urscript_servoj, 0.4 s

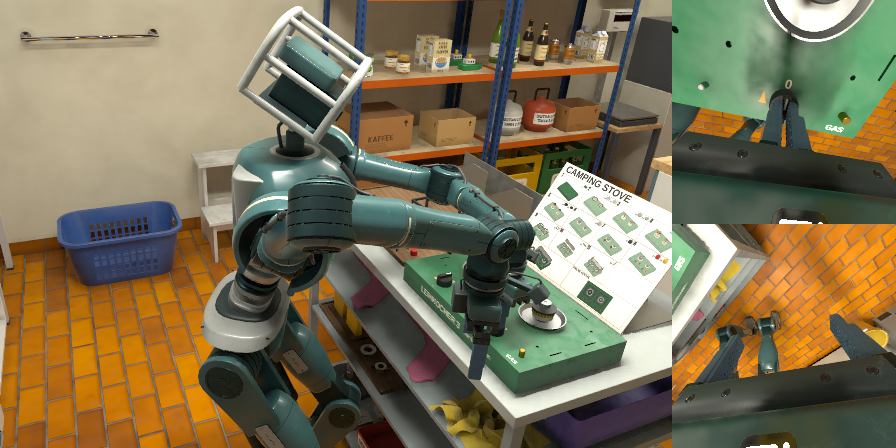R joints -23 130 23 115 -58 71 -144, 388 -304 1035, 0 0 -100, 0 -100 0, 110. L joints 81 5 -82 75 79 -94 101, 482 -35 912, 1 0 -100, 52 -85 0, 7. Torso joints 373. Base. Camera 232 -1126 1662, -9 89 -45, 99 12 4
servoj([-0.3999, 2.2760, 0.4066, 2.0149, -1.0067, 1.2361, -2.5087]) # right
rq_move(0) # right
servoj([1.4119, 0.0887, -1.4378, 1.3156, 1.3810, -1.6474, 1.7583]) # left
rq_move(239) # left
set_torso([0.373])
set_base([0.000, 0.000, 0.0000])

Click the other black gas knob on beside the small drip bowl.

servoj([-0.3989, 2.2758, 0.4067, 2.0149, -1.0065, 1.2364, -2.5088]) # right
servoj([1.4167, 0.0849, -1.4309, 1.3062, 1.3918, -1.6599, 1.7528]) # left
rq_move(188) # left
set_base([0.000, 0.000, -0.0001])
